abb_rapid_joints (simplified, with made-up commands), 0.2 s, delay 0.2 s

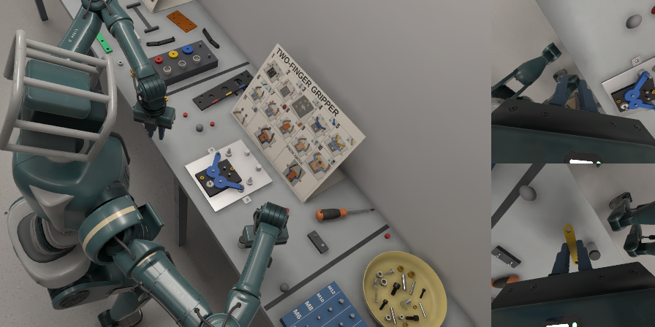R joints 119 82 -118 119 -86 89 -28, 362 -374 866, 1 0 -100, -90 43 -1, 15. L joints 118 33 -103 132 -71 77 -42, 292 86 906, 1 0 -100, 69 -72 0, 22. Torso joints 280. Base. Camera -42 -629 1995, 39 38 -84, 81 -57 13
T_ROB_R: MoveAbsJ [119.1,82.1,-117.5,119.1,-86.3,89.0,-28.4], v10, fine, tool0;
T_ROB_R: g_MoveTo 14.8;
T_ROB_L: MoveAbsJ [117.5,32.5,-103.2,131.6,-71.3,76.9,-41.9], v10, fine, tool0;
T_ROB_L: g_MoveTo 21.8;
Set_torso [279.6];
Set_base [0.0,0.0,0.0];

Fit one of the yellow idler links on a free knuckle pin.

T_ROB_R: MoveAbsJ [115.9,61.8,-115.9,115.8,-80.4,82.6,-42.4], v500, fine, tool0;
T_ROB_R: g_MoveTo 0.0;
T_ROB_L: MoveAbsJ [117.7,32.9,-103.0,132.3,-70.9,77.1,-41.6], v20, fine, tool0;
